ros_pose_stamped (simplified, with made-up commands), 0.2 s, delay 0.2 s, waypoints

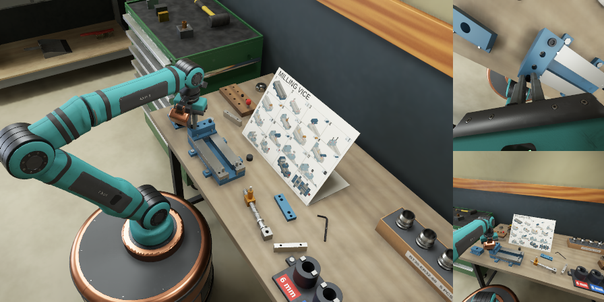R 297 58 919, 0 0 -100, 68 -73 0, 11. Camera -142 -941 1842, 36 62 -70, 87 -50 1
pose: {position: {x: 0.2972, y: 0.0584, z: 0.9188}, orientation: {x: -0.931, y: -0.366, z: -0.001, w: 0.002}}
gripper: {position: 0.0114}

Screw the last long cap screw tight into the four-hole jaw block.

pose: {position: {x: 0.2974, y: 0.0585, z: 0.9195}, orientation: {x: -0.823, y: -0.568, z: 0.000, w: 0.002}}
gripper: {position: 0.0184}
